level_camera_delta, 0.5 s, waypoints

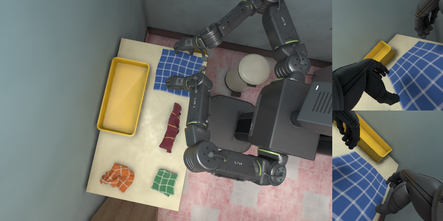R 87 898 361, 0 100 0, -98 0 18, 55, tips 13 5 104, 18 73 105, 3 73 105, -11 74 102, -23 76 91. L 51 898 205, 0 100 0, 96 0 -28, 56, tips 12 -5 104, 17 -73 105, 3 -74 105, -10 -74 102, -24 -75 92. Base. Camera 995, 0 100 8, 100 0 0

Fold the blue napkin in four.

R498538501500500500501t500500500i500500500m500500500r500500500l500500500 L498538501500500500501t500500500i500500500m500500500r500500500l500500500 B500500500
